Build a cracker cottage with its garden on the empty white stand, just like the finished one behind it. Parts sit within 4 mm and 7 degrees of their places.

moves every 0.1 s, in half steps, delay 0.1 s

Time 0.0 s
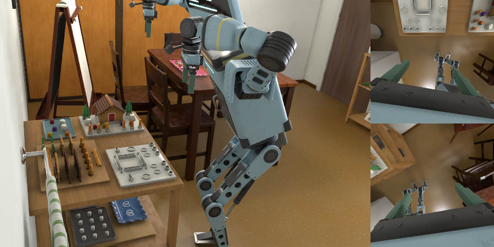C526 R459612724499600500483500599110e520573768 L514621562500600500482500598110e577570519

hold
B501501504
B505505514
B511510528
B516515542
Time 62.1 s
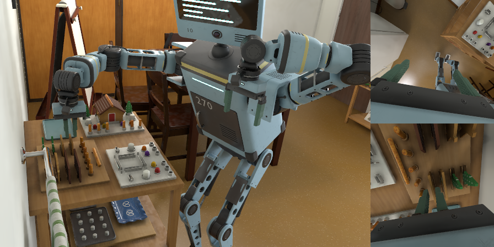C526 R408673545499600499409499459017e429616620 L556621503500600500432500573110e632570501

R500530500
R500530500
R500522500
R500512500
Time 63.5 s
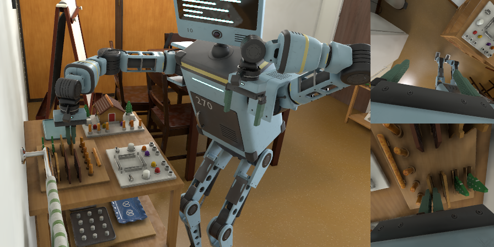C526 R408680545498600499409498459006e429619620 L556621503500600500432500573110e632570501

R500480500
R502472500
R506448497500504498500e504468497
R513424494500510498500
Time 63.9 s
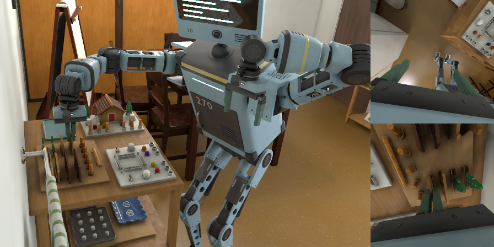C526 R408676545498600499409498459006e429618620 L556621503500600500432500573110e632570501

R534414485500524500500
R558422478502540500500
R580440465500556500500
R595462459500570500500e518468469
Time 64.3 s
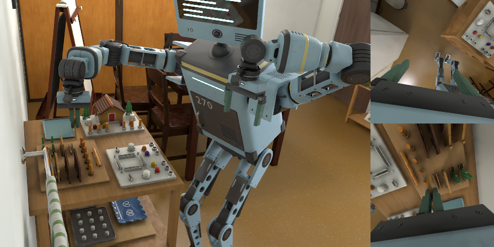C526 R415659542499600499403498476006e431609618 L556621503500600500432500573110e632570501

R609484455502578500500
R613494453502582500500
R614508450500584498500
R612522451500584498500e532492449
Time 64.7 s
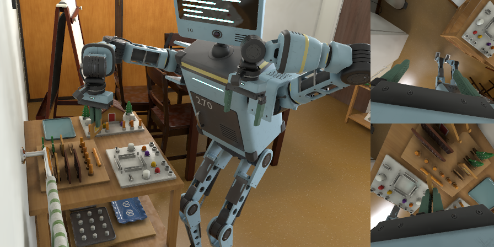C526 R437654533498600500405498530006e436604610 L556621503500600500432500573110e632570501

R611548453500580500500
R603566456500576500500
R586572464500564500500
R561560474500548500500
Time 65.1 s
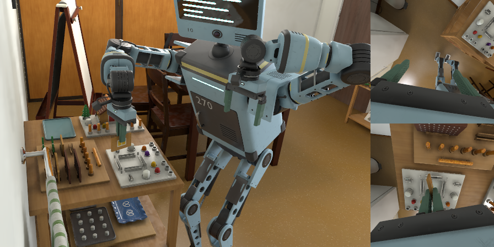C526 R461664523499600500437499578006e443605597 L556621503500600500432500573110e632570501

R536540485500530498500
R519522491500516498500
R508508497
hold
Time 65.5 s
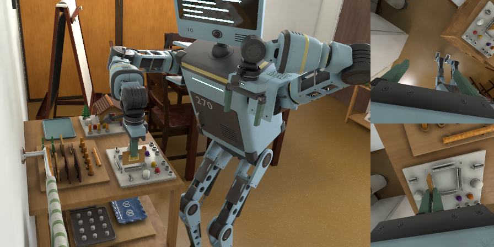C526 R471673519500600501459499591006e447609592 L556621503500600500432500573110e632570501

hold
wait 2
R496504501498500500500
R494510501496500503500
R496522501
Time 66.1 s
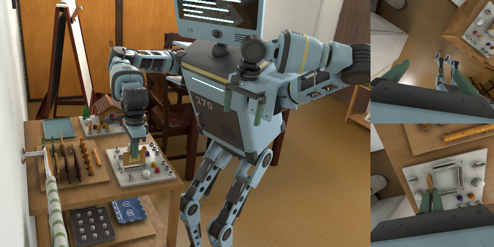C526 R471673519500600500459500591006e446610592 L556621503500600500432500573110e632570501

R500530498
R500528500
R500518500
R500508500
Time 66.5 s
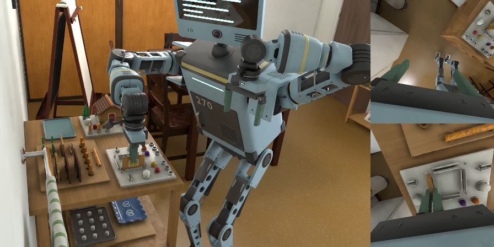C526 R470679519499600499459500591006e446612592 L556621503500600500432500573110e632570501

hold
hold
R500502500500500500511
Re500494502
hold
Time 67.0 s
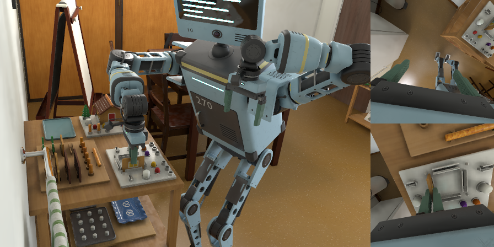C526 R470680519499600499459500591013e446613592 L556621503500600500432500573110e632570501

hold
hold
hold
R500488500
R500474500
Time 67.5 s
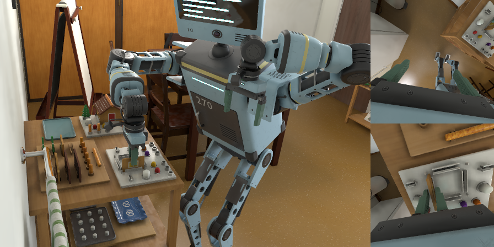C526 R470680519499600499459501591017e446612592 L556621503500600500432500573110e632570501

R494450503500496500500
R485432506500490500500
R463428513500476500500
R438438520500460500500e480472533
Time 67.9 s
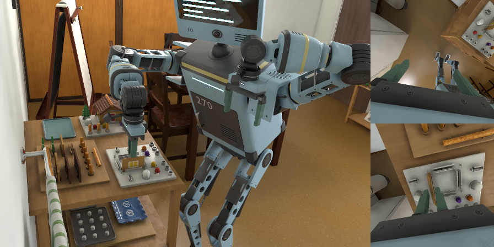C526 R469670519499600499456500590017e445608593 L556621503500600500432500573110e632570501

R411460530500444500500e470488544
R392478535502430500500e466502551
R382492538502424500500e468510547
R380500540500422500500e470514544
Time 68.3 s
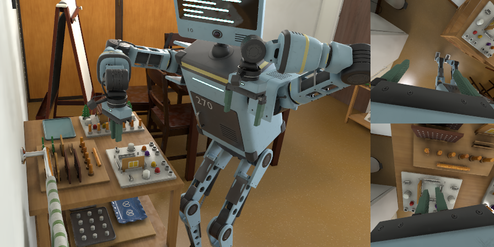C526 R451661525499600499425500566017e440605602 L556621503500600500432500573110e632570501

R382504540500422500500e475514538
R384502538500422500500e482510533
R384518538500422500500
R386534538500424500500
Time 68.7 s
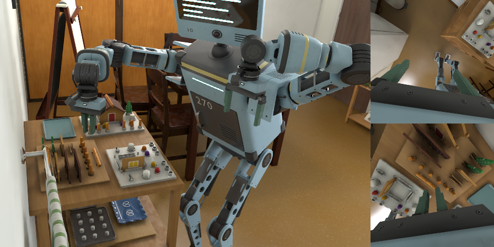C526 R425661533500600499401500515017e434608611 L556621503500600500432500573110e632570501

R400548534500434500500
R423548527500446502500
R450538517500464502500
R475524507500480502500
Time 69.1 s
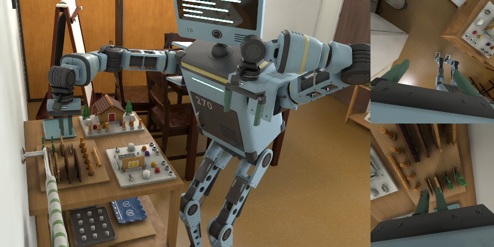C526 R404669540500600500405500468017e432615613 L556621503500600500432500573110e632570501

R490512501
R496506501500498500500
hold
hold
